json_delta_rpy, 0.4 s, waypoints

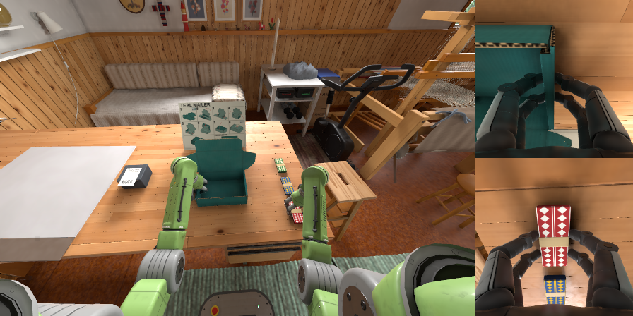R 447 -308 872, 2 0 -100, 2 100 0, 45, tips 18 -30 147, 18 31 147, -18 31 146, -18 -30 147. L 582 162 892, 29 -1 -96, 3 100 0, 3, tips 18 5 144, 18 -14 142, -18 -13 143, -18 6 143. Base. Head -4 45. Camera 110 -7 1573, 71 -5 -71, -7 -100 0

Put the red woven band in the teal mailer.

{"right": {"position": {"x": 1.2, "y": 0.5, "z": 29.7}, "rotation": {"roll": 0.0, "pitch": 0.1, "yaw": 0.0}, "grip": 0.18, "thumb": {"thumb_x": 0.0, "thumb_y": 28.0, "thumb_z": -11.0}, "index": {"index_x": 0.0, "index_y": -38.7, "index_z": -16.4}, "middle": {"middle_x": 0.0, "middle_y": -37.6, "middle_z": -15.1}, "ring": {"ring_x": 0.0, "ring_y": 37.2, "ring_z": -16.0}}, "left": {"position": {"x": -0.6, "y": 0.4, "z": -9.0}, "rotation": {"roll": 0.0, "pitch": 0.5, "yaw": 0.1}, "grip": 0.00, "thumb": {"thumb_x": 0.1, "thumb_y": -18.9, "thumb_z": -11.9}, "index": {"index_x": 0.0, "index_y": 26.1, "index_z": -13.0}, "middle": {"middle_x": 0.0, "middle_y": 28.3, "middle_z": -15.2}, "ring": {"ring_x": 0.0, "ring_y": -28.9, "ring_z": -17.9}}, "base": {"forward": -0.1, "left": 0.1, "turn_left": 0.0}}
